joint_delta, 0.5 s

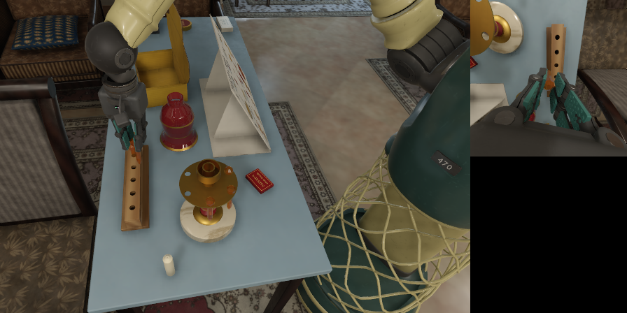R joints 145 32 6 98 -39 -51 -39, 750 -436 214, 1 -1 -100, 78 -62 1, 17. Torso joints 586. Base. Camera 850 91 747, -40 -52 -76, -84 53 7

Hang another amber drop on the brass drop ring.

R571350475579662534856483 B500500500
